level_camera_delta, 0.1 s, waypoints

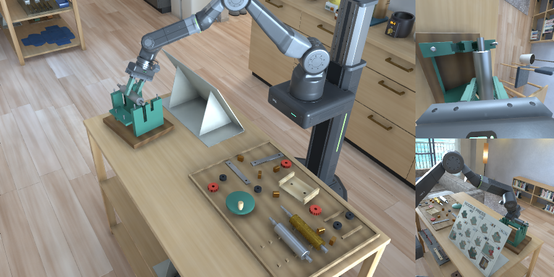R -312 900 1414, -42 83 -38, -63 -56 -54, 36. Base. Camera 1073, 0 63 78, 100 0 0

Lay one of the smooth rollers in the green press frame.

R500520501502500500486 B500501500
